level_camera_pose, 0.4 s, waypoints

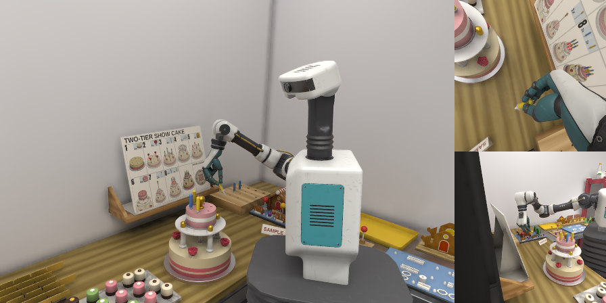R -19 470 1344, 45 88 -15, -89 45 -6, 1, tips 15 40 124, 24 53 125, 6 58 125, -10 43 56, -22 42 51. Base. Camera 691, 1 25 97, 100 -4 0
R495618586545588485411545494001t500500500i500500500m500500500r500500500l500500500 B500500500

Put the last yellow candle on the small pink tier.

R490609565533594497416528454000t500511496i499496498m500492496r500499500
